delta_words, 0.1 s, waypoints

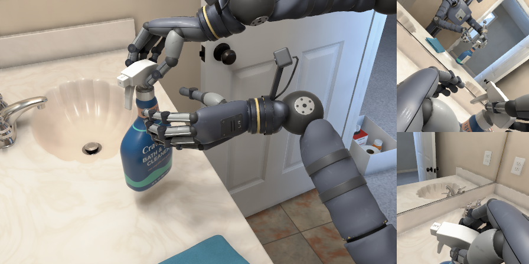R -98 358 643, -50 80 -34, -78 -24 57, 21, tips 16 28 124, 22 65 126, 4 63 125, -13 62 122, -28 60 109. L -51 391 601, -80 9 59, 59 0 80, 81, tips 15 1 125, 21 -95 125, 4 -95 125, -12 -96 122, -28 -97 106. Camera 663, 0 60 80, 100 0 0

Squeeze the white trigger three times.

R right 3 up 4 near 1 tipaway 1 close 15t504543478i498475490m500489496r501493498l500501500 L right 3 up 2 tipaway 0 close 1t500500500i500499500m500500500r500500500
